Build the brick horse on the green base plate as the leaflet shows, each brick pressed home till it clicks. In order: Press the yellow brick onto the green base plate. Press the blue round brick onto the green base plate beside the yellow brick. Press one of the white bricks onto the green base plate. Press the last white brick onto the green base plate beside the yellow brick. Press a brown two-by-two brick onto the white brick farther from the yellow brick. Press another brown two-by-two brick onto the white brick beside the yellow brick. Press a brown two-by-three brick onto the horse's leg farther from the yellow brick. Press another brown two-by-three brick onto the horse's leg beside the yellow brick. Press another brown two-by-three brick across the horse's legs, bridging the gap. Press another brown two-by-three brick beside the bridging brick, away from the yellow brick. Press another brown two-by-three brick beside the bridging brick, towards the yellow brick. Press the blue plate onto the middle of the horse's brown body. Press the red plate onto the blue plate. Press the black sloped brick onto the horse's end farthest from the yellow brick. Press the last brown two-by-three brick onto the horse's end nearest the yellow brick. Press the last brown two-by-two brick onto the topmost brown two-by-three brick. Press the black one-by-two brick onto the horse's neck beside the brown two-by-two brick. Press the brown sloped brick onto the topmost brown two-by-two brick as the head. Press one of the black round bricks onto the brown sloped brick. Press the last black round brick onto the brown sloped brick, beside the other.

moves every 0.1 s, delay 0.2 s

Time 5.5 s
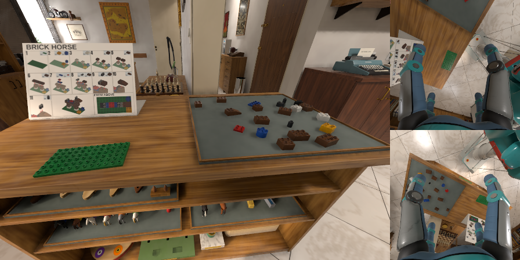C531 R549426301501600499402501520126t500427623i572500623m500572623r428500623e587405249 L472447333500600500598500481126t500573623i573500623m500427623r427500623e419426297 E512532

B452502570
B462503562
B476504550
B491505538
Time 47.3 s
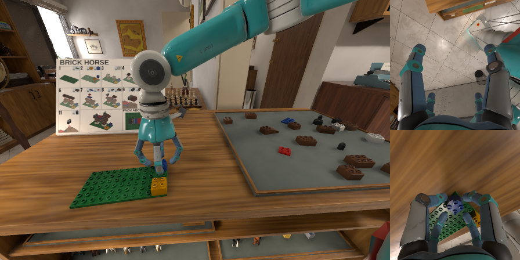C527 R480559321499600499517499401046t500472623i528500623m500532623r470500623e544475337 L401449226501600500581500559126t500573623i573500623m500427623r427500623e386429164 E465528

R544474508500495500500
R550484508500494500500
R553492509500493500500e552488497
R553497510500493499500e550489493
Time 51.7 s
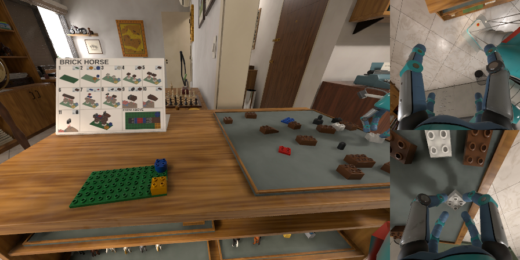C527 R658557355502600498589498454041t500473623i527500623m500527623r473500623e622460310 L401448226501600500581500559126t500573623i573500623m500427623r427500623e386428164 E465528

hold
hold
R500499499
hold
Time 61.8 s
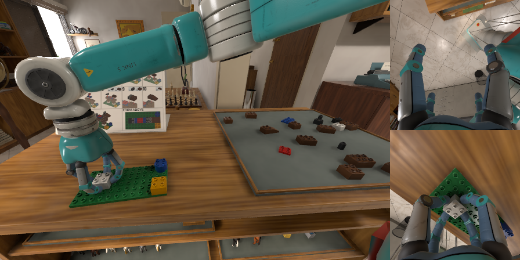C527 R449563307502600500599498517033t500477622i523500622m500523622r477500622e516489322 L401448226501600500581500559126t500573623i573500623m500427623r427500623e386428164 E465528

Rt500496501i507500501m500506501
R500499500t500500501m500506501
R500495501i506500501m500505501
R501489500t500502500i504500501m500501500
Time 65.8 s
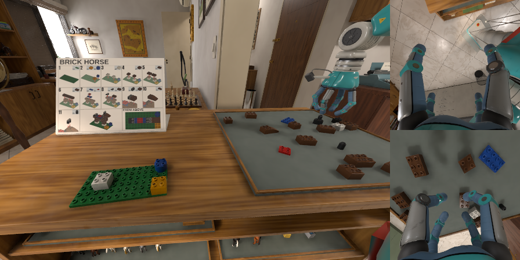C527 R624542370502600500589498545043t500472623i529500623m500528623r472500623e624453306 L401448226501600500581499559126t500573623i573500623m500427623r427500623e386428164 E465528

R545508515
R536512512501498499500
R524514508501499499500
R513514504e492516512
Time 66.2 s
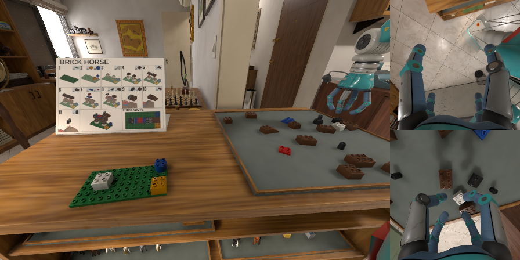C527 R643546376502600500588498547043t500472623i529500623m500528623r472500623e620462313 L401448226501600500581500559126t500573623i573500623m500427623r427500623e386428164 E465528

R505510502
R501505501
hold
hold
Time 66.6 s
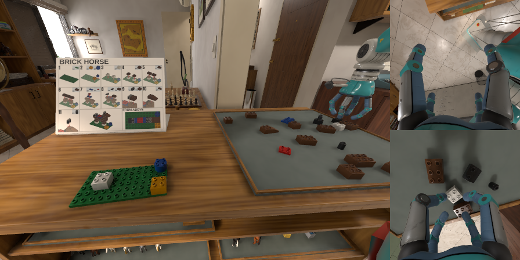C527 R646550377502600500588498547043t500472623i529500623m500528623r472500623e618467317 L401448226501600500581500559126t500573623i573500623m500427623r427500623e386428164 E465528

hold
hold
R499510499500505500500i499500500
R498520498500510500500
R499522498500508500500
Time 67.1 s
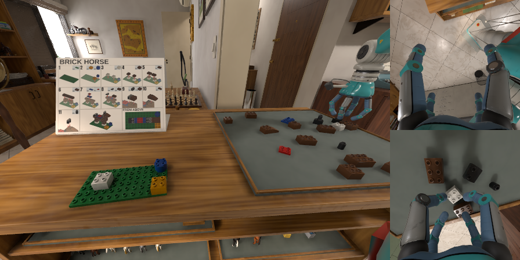C527 R646551377503600501588497547043t500472623i529500623m500528623r472500623e618468317 L401448226501600500581500559126t500573623i573500623m500427623r427500623e386428164 E465528

R500516500
R500511500
R500507499
hold
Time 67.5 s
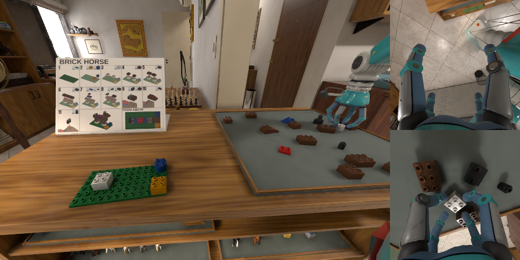C527 R645560377503600500592498539043t500472623i528500623m500528623r472500623e616473319 L401448226501600500581500559126t500573623i573500623m500427623r427500623e386428164 E465528

R500500500
hold
hold
Rt500504500i496500500m500496500r504500500
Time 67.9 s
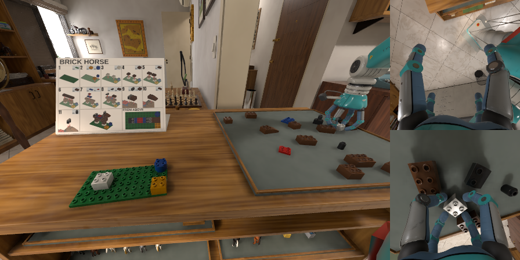C527 R645561377503600500592497539043t500472623i528500623m500528623r472500623e616474319 L401448226501600500581500559126t500573623i573500623m500427623r427500623e386428164 E465528

Rt500505500i495500500m500495500r505500500
Rt500505500i495500500m500495500
Rt500505500i495500500m500495500r505500500
Rt500505500i495500500m500495500r505500500
Rt500505500i495500500m500495500r505500500
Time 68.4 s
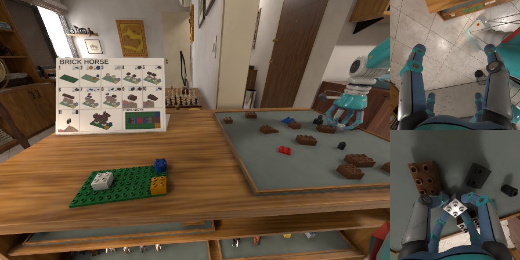C527 R645561377503600500592497539033t500477623i523500623m500523623r477500623e616474319 L401448226501600500581500559126t500573623i573500623m500427623r427500623e386428164 E465528

Rt500501500i497500500m500499500r505500500
Rt500511495i483500492m500483492r516500492
Rt500522486i468500479m500468479r531500479
Rt500530478i459500466m500459466r540500466
Rt500529479m500461468r539500468
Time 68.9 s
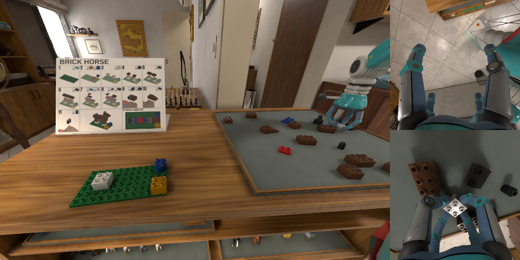C527 R645561377503600500592497539027t500480623i520500623m500520623r480500623e616474319 L401448226501600500581500559126t500573623i573500623m500427623r427500623e386428164 E465528

R500496499t500528481i461500468r538500469
R500492499m500461469
R501483500
R499475499
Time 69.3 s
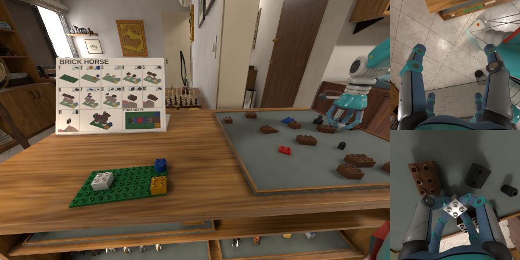C527 R645561377503600500592497539025t500482622i519500622m500520622r481500622e617472318 L401448226501600500581500559126t500573623i573500623m500427623r427500623e386428164 E465528

R489469495
R477467491
R464473486500501501500
R454483482
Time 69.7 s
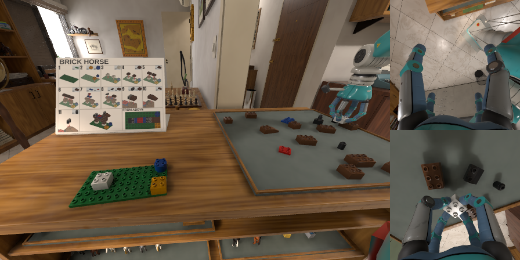C527 R642550376503600500592497539025t500482622i519500622m500520622r481500622e620461313 L401448226501600500581500559126t500573623i573500623m500427623r427500623e386428164 E465528

R449491481499502500500
R448496481
R448499480500502501500
R448499480500502501500
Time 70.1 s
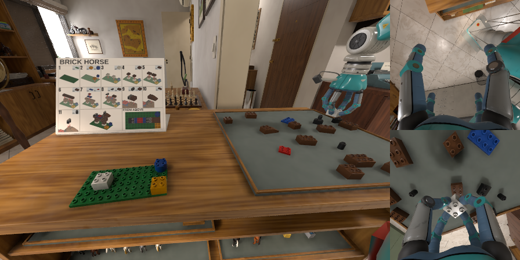C527 R622544368503600500593497537025t500482622i519500622m500520622r481500622e624452306 L401448226501600500581500559126t500573623i573500623m500427623r427500623e386428164 E465528

R448499480
R448500480499502500500
R448500480500503500500
R448500481500503501500
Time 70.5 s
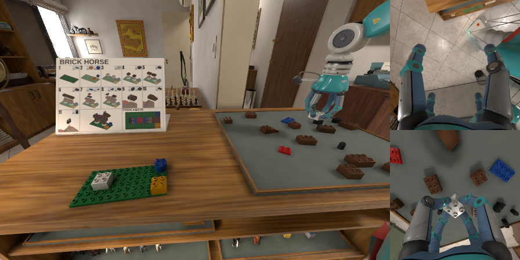C527 R600544360503600500594497535025t500482622i519500622m500520622r481500622e624451305 L401448226501600500581500559126t500573623i573500623m500427623r427500623e386428164 E465528

R448500480
R448500480499502501500
R449500481499503500500
R449500481500503500500e482509523
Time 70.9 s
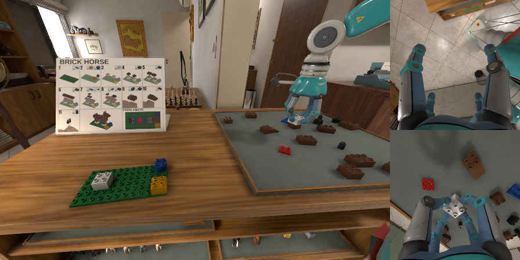C527 R577544351502600500595498532025t500482622i519500622m500520622r481500622e621454310 L401448226501600500581500559126t500573623i573500623m500427623r427500623e386428164 E465528

R449500480500502501500
R448499480500502501500
R449500480500503500500
R449500481500503500500
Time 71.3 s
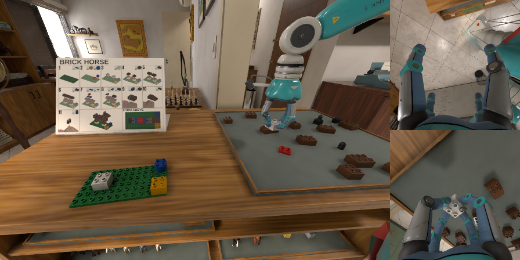C527 R555545343502600500596498528025t500482622i519500622m500520622r481500622e612458320 L401449226501600500581500559126t500573623i573500623m500427623r427500623e386428164 E465528

R448500480
R448499480500502501500e456513525
R449499480500503501500
R449499481
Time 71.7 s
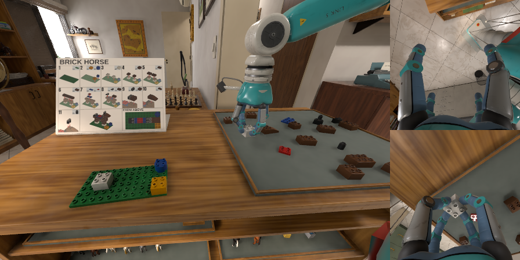C527 R532545335502600500597498525025t500482622i519500622m500520622r481500622e596465332 L401448226501600500581500559126t500573623i573500623m500427623r427500623e386428164 E465528

R448499481499502500500
R449499480499502500500
R449499480500502500500
R449499480
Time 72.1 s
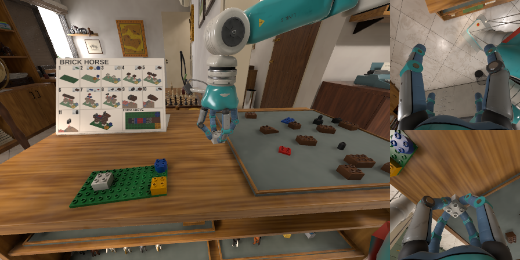C527 R513546327502600500598498522025t500482622i519500622m500520622r481500622e580469337 L401449226501600500581500559126t500573623i573500623m500427623r427500623e386428164 E465528

R449500480500502501500e444507499
R449501480
R451503481500501500500
R456508483500501500500
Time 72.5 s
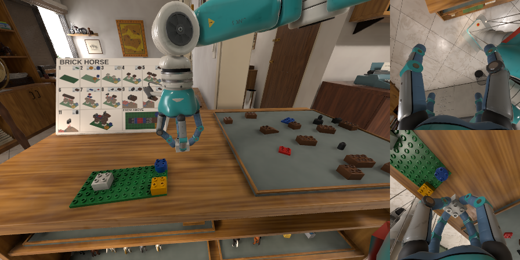C527 R488547318502600499598498519025t500482622i519500622m500520622r481500622e551475338 L401449226501600500581500559126t500573623i573500623m500427623r427500623e386428164 E465528

R465513487
R476518490500501501500
R488517494
R496514498
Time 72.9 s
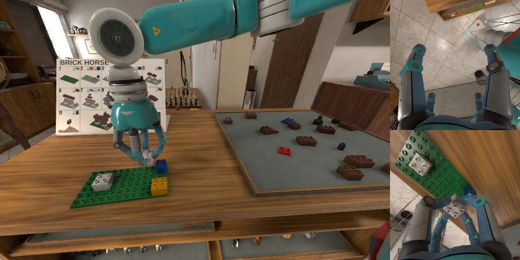C527 R470551311503600499598498518025t500482622i519500622m500520622r481500622e535480334 L401449226501600500581500559126t500573623i573500623m500427623r427500623e386429164 E465528

R500509500
R501504500
R501501500
hold
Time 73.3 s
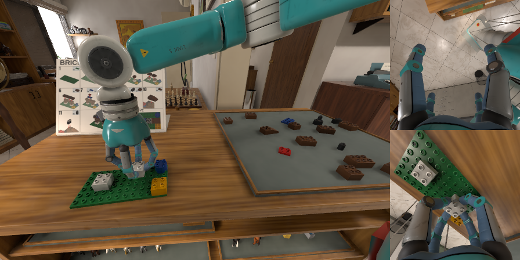C527 R468557310502600499598498517025t500482622i519500622m500520622r481500622e533483333 L401449226501600500581500559126t500573623i573500623m500427623r427500623e386429164 E465528

R500499499
hold
hold
hold
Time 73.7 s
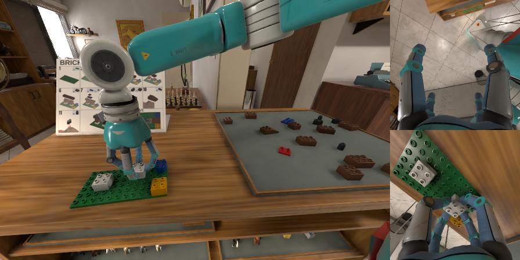C527 R468558310502600499598498517025t500482622i519500622m500520622r481500622e533484333 L401449226501600500581500559126t500573623i573500623m500427623r427500623e386429164 E465528

R501502499501501499500
R501507498502501499500
R500509498
R500508499501500500500
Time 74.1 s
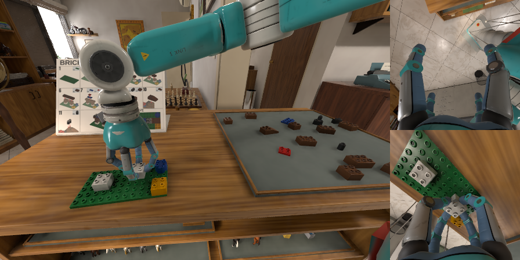C527 R468559310503600500599497517025t500482622i519500622m500520622r481500622e533484332 L401449226501600500581500559126t500573623i573500623m500427623r427500623e386429164 E465528

R501505500
R501502500
hold
R500500499
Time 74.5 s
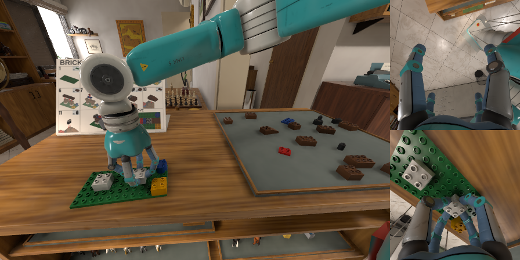C527 R468562310503600501599497517025t500482622i519500622m500520622r481500622e532486332 L401449226501600500581500559126t500573623i573500623m500427623r427500623e386429164 E465528

hold
hold
hold
R501500499
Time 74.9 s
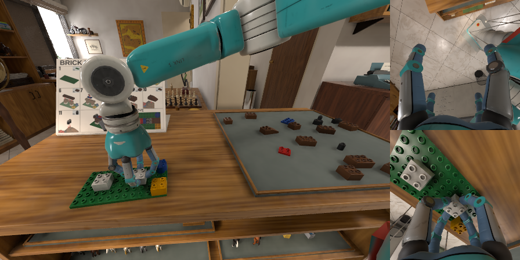C527 R468562310503600501599497516025t500482622i519500622m500520622r481500622e532486332 L401449226501600500581500559126t500573623i573500623m500427623r427500623e386429164 E465528

R501502499
R500505499
R500508499
R501510499
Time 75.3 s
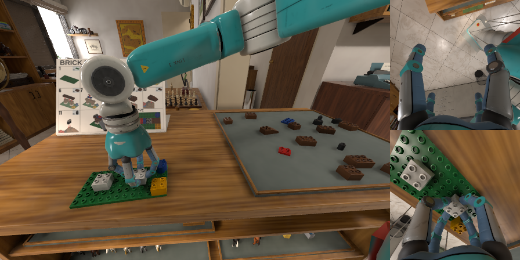C527 R468563310503600502599497516025t500482622i519500622m500520622r481500622e532486332 L401449226501600500581500559126t500573623i573500623m500427623r427500623e386429164 E465528

R501510499
hold
hold
R501505499
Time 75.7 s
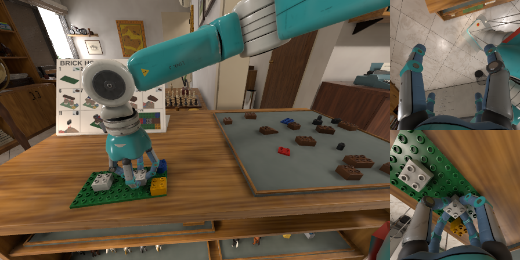C527 R468564311502600502599497516024t500482622i519500622m500520622r481500622e532487332 L401449226501600500581500559126t500573623i573500623m500427623r427500623e385429164 E465528

R501500499
hold
R501500499
hold
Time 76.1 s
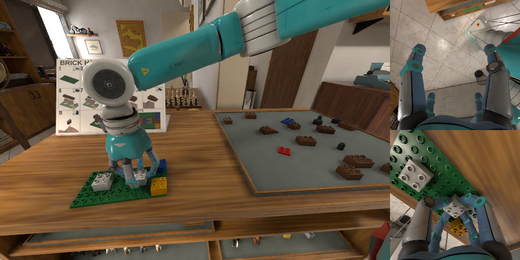C527 R468563310503600502599497517025t500482622i519500622m500520622r481500622e532486332 L401449226501600500581500559126t500573623i573500623m500427623r427500623e386429164 E465528

hold
Rt500522487i468500479m500468479r531500479
Rt500508497i488500495m500488495r512500495
Rt500499500i501500500m500501500r499500500
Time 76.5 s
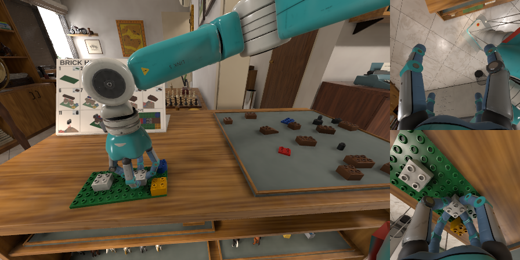C527 R468563310503600502599497517025t500482622i519500622m500520622r481500622e532486332 L401449226501600500581500559126t500573623i573500623m500427623r427500623e386429164 E465528

Rt500498500i502500500m500502500r498500500
Rt500497500i502500500m500503500r497500500
Rt500496500i503500500m500503500r497500500
Rt500494500i506500500m500506500r494500500
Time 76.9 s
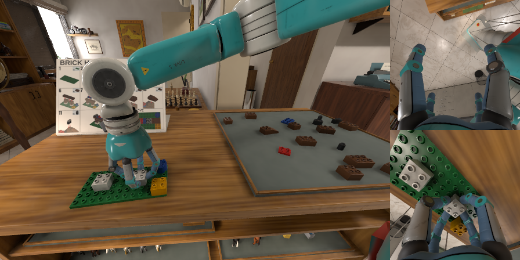C527 R468563310503600502599497517030t500479622i522500623m500522623r479500622e532487332 L401449226501600500581500559126t500573623i573500623m500427623r427500623e386429164 E465528

Rt500492500
Rt500492501r495500501
hold
R500498500t500500501i502500501
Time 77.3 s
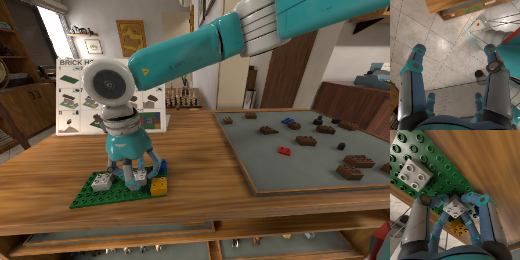C527 R469564310503600501599497517041t500473622i526500623m500527623r474500622e532487332 L401449226501600500581500559126t500573623i573500623m500427623r427500623e386429164 E465528

R500494500
R500488500
R501479500t500501500
R505471501
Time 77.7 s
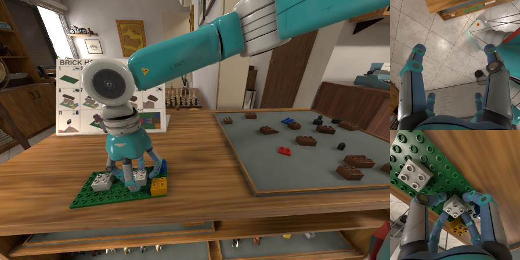C527 R468562310503600501599497517044t500471623i529500623m500528623r472500623e532485332 L401449226501600500581500559126t500573623i573500623m500427623r427500623e386429164 E465528

R517465507
R531466515
R542475521499499500500
R547485524
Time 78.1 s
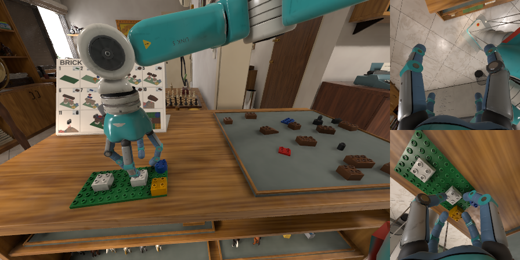C527 R473550313503600502599497516044t500471623i529500624m500528623r472500623e541477336 L401449226501600500581499559126t500573623i573500623m500427623r427500623e386429164 E465528

R550493524
R550497524
R550499525500499500500e552489499
R550498526
